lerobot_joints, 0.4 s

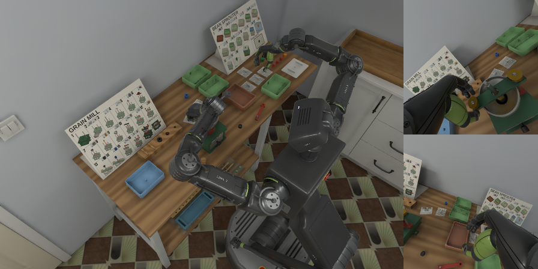R joints 146 72 -111 109 -82 80 -128, 439 -317 317, 4 26 -97, 98 -18 -1, 33, tips 15 23 125, 24 71 125, 6 71 125, -10 41 66, -21 39 60. L joints 118 28 -101 105 78 -77 79, 503 57 205, 1 0 -100, -100 1 -1, 34, tips 15 -22 124, 24 -72 126, 6 -72 125, -10 -40 66, -21 -39 60. Torso joints 336. Base. Camera -87 681 1287, 40 -43 -81, -75 -66 -1
{"right_j1.pos": 145.6, "right_j2.pos": 71.9, "right_j3.pos": -110.8, "right_j4.pos": 108.6, "right_j5.pos": -82.1, "right_j6.pos": 80.5, "right_j7.pos": -127.7, "right_grip.pos": 34, "right_thumb_x.pos": 14.8, "right_thumb_y.pos": 23.0, "right_thumb_z.pos": 124.6, "right_index_x.pos": 23.8, "right_index_y.pos": 70.6, "right_index_z.pos": 125.3, "right_middle_x.pos": 6.3, "right_middle_y.pos": 70.9, "right_middle_z.pos": 125.1, "right_ring_x.pos": -9.8, "right_ring_y.pos": 40.6, "right_ring_z.pos": 65.9, "right_little_x.pos": -21.0, "right_little_y.pos": 38.7, "right_little_z.pos": 59.7, "left_j1.pos": 118.2, "left_j2.pos": 27.9, "left_j3.pos": -101.5, "left_j4.pos": 105.2, "left_j5.pos": 77.7, "left_j6.pos": -77.0, "left_j7.pos": 79.3, "left_grip.pos": 36, "left_thumb_x.pos": 15.0, "left_thumb_y.pos": -22.2, "left_thumb_z.pos": 124.1, "left_index_x.pos": 23.8, "left_index_y.pos": -71.7, "left_index_z.pos": 125.9, "left_middle_x.pos": 6.1, "left_middle_y.pos": -71.7, "left_middle_z.pos": 125.3, "left_ring_x.pos": -9.8, "left_ring_y.pos": -40.0, "left_ring_z.pos": 65.9, "left_little_x.pos": -20.9, "left_little_y.pos": -38.7, "left_little_z.pos": 59.7, "t1.pos": 335.9, "forward.pos": 0.0, "left.pos": 0.0, "turn_left.pos": 0.0}

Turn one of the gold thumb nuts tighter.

{"right_j1.pos": 145.6, "right_j2.pos": 71.9, "right_j3.pos": -110.8, "right_j4.pos": 108.6, "right_j5.pos": -82.1, "right_j6.pos": 80.5, "right_j7.pos": -127.8, "right_grip.pos": 34, "right_thumb_x.pos": 15.3, "right_thumb_y.pos": 23.6, "right_thumb_z.pos": 124.5, "right_index_x.pos": 23.8, "right_index_y.pos": 70.4, "right_index_z.pos": 125.6, "right_middle_x.pos": 6.3, "right_middle_y.pos": 71.0, "right_middle_z.pos": 125.1, "right_ring_x.pos": -9.9, "right_ring_y.pos": 40.7, "right_ring_z.pos": 65.2, "right_little_x.pos": -20.7, "right_little_y.pos": 38.7, "right_little_z.pos": 59.7, "left_j1.pos": 118.2, "left_j2.pos": 27.8, "left_j3.pos": -101.4, "left_j4.pos": 105.2, "left_j5.pos": 77.8, "left_j6.pos": -77.0, "left_j7.pos": 79.2, "left_grip.pos": 33, "left_thumb_x.pos": 15.0, "left_thumb_y.pos": -24.3, "left_thumb_z.pos": 124.1, "left_index_x.pos": 23.8, "left_index_y.pos": -68.2, "left_index_z.pos": 125.4, "left_middle_x.pos": 6.1, "left_middle_y.pos": -69.1, "left_middle_z.pos": 125.3, "left_ring_x.pos": -9.9, "left_ring_y.pos": -40.5, "left_ring_z.pos": 65.5, "left_little_x.pos": -20.6, "left_little_y.pos": -38.7, "left_little_z.pos": 59.8, "t1.pos": 335.9, "forward.pos": 0.0, "left.pos": 0.1, "turn_left.pos": 0.0}
